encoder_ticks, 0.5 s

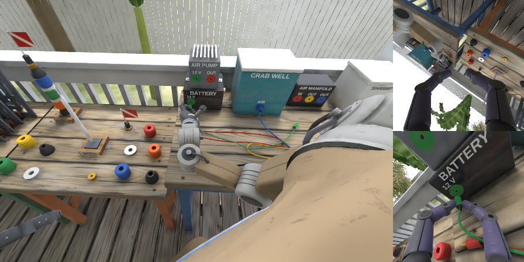R joints 15 6 -23 83 61 -28 136, 530 -425 874, 72 -63 -29, -63 -41 -66, 8, tips 0 -11 145, 0 13 146. L joints 81 54 -67 144 -55 -8 65, 314 82 1056, 26 -73 -63, 48 66 -57, 27, tips 0 22 146, 0 -21 146. Torso joints 511. Base. Head -42 48. Camera 78 -52 1378, 50 -45 -74, -67 -74 0
2214,2121,1790,2992,2744,1727,3599,8,0,-11,145,0,13,146,2970,2658,1286,3691,1420,1954,2792,27,0,22,146,0,-21,146,511,0,0,2048,1569,2593

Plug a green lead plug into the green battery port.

2242,2135,1819,2949,2692,1722,3636,0,0,7,135,0,-13,133,2970,2658,1286,3691,1420,1954,2792,27,0,22,146,0,-22,146,511,0,0,2048,1569,2593
